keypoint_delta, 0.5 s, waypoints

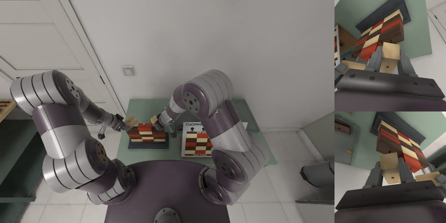R -41 647 359, -24 93 27, -75 0 -67, 40. L -254 647 354, 25 93 28, -76 1 66, 40. Base. Head 0 54. Camera 941, 0 81 58, 100 0 0

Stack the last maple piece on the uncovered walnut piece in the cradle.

R522500535442500464504500448 L476500538559499464497499447 B500500500 E501500
